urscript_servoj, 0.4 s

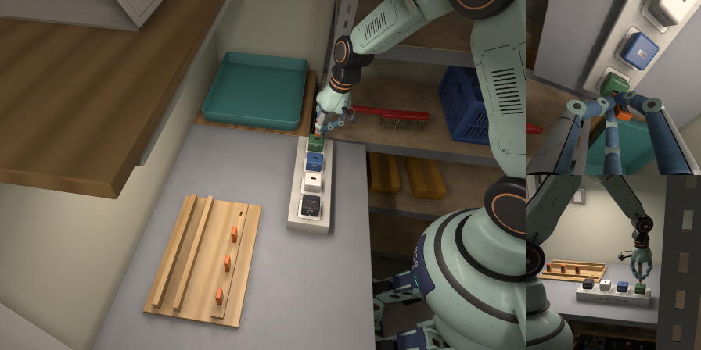R joints 47 26 110 21 34 -66, 339 -341 926, 15 0 -99, 99 3 15, 2, tips 0 -5 143, 11 4 145, -10 2 145. Torso joints 278. Base. Camera 398 439 1597, 9 -64 -76, -99 -17 2
servoj([0.8216, 0.4608, 1.9209, 0.3708, 0.6007, -1.1432])
rq_move(251)
set_thumb([0.000, -0.005, 0.143])
set_index([0.011, 0.004, 0.145])
set_middle([-0.010, 0.002, 0.145])
set_torso([0.278])
set_base([0.000, 0.000, 0.0000])

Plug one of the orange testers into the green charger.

servoj([0.8473, 0.4631, 1.9653, 0.5082, 0.5427, -1.2993])
rq_move(255)
set_thumb([0.000, 0.002, 0.139])
set_index([-0.007, -0.003, 0.135])
set_middle([0.009, -0.003, 0.134])
